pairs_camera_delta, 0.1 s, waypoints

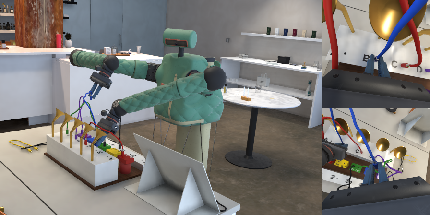R -371 -64 1884, -47 87 -17, -88 -44 18, 12. L -317 174 1748, -51 83 -22, -68 -23 70, 12. Base. Camera 780, 6 -97 -25

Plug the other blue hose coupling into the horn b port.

R: position x=-1 y=+0 z=+0 grip=-12 | L: position x=-2 y=+3 z=-1 rotation rx=-0.1 ry=-0.1 rz=+0.2 grip=-12 | base forward=+0 left=+0 turn_left=+0.0
